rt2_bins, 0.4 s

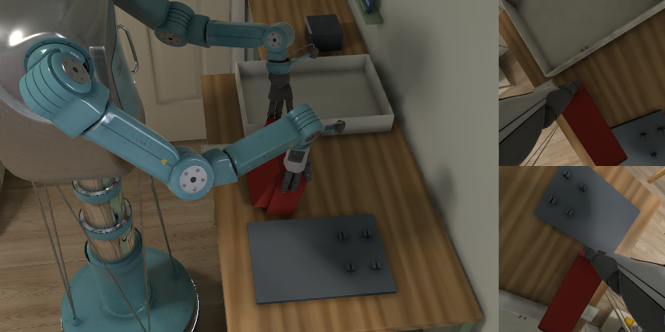R 516 -59 985, 13 84 -52, -24 -48 -84, 29, tips 56 104 75, 27 143 97, 5 152 103. L 513 38 988, 14 -84 -52, 24 -48 85, 28, tips 55 -104 74, 27 -143 97, 5 -152 104. Base. Camera 259 -1086 2049, 9 68 -73, 99 -12 1

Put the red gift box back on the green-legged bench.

0 143 127 125 128 136 127 217 128 128 128 128 128 128 127 129 127 144 128 125 128 135 130 219 128 128 128 128 128 128 127 126 127 128 128 128
